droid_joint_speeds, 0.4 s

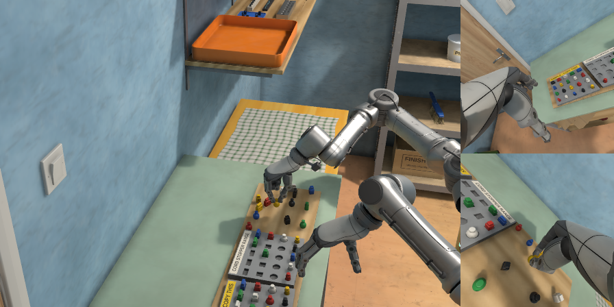R joints 72 82 -68 125 62 -64 65, 632 -310 75, 1 0 -100, 100 6 1, 0, tips 17 39 134, 17 61 136, 7 47 73, -11 43 65. L joints 105 82 -67 106 -89 85 -131, 549 245 279, 0 0 -100, -100 0 0, 104, tips 9 10 133, 25 -112 135, 6 -113 135, -11 -113 131. Torso joints 502. Base. Camera 751 1284 1164, 2 -86 -50, -100 -2 1

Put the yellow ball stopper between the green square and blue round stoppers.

[0.24, -0.32, -0.08, 0.04, 0.01, -0.19, 0.16, 1.00, 0.000, 0.000, 0.000, 0.000, 0.000, 0.000, 0.000, 0.002, -0.009, 0.000, 0.003, -0.007, 0.01, 0.00, 0.00, -0.01, 0.00, 0.01, -0.01, 0.00, 0.000, 0.000, 0.000, 0.000, 0.000, 0.000, 0.000, 0.000, 0.000, 0.000, 0.000, 0.000, -0.004, 0.000, 0.000, 0.000]
